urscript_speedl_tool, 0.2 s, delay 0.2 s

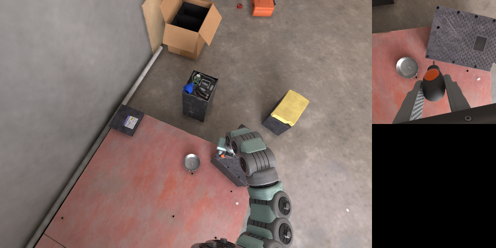R 190 878 192, 0 100 1, 95 0 -31, 35. Base. Head -26 69. Camera 1288, 0 93 36, 100 0 0

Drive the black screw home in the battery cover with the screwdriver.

speedl(in_tool([0.019, -0.007, -0.014, 0.00, 0.00, -1.80]), a=5)
rq_move(198)
set_base([0.000, 0.000, 0.00])
set_head([0.00, 0.00])
